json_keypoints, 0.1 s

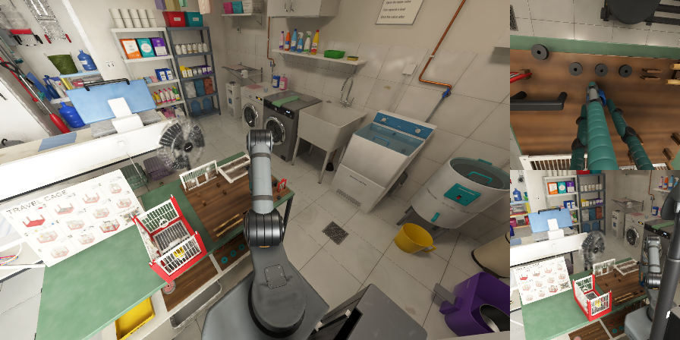R 534 -318 45, 0 0 -100, -71 70 0, 48. Base. Camera 6 117 848, 59 -47 -66, -62 -78 0
{"arm": {"points": [533.9, -317.8, 165.4, 557.8, -341.6, 45.4, 509.7, -293.9, 45.5]}, "base": [0.0, 0.0, 0.000]}

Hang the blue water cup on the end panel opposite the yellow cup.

{"arm": {"points": [533.7, -317.6, 165.6, 543.5, -327.3, 45.6, 523.7, -307.8, 45.6]}, "base": [0.0, -0.1, 0.000]}
